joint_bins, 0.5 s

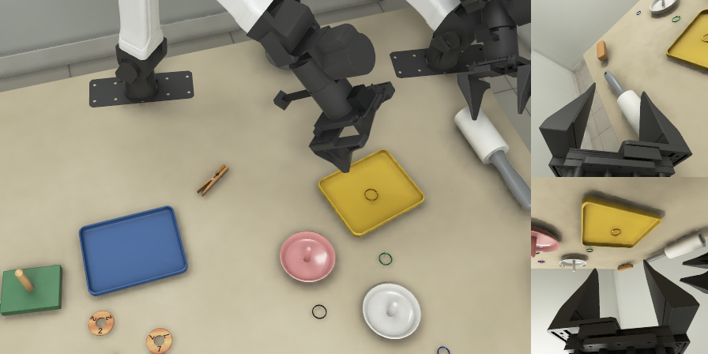R joints 53 7 109 20 89 0, 321 48 106, 41 55 -73, -80 59 0, 75. L joints -39 -76 170 33 53 112, 278 304 115, 88 -6 -48, -38 -70 -60, 75. Camera 882 -189 961, -52 9 -85, 14 99 2

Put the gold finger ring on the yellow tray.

done
